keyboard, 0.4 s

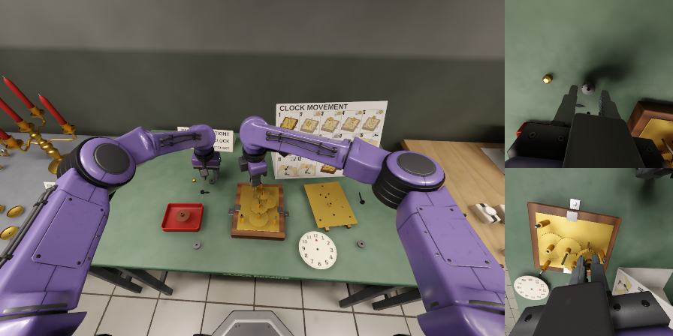R 7 559 413, 0 100 0, -28 0 96, 11. L -166 656 505, 0 100 0, 100 0 -6, 38. Base. Head 0 50. Camera 698, 0 77 64, 100 0 0

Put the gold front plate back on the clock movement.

R> d1 f17 x11 L> f20
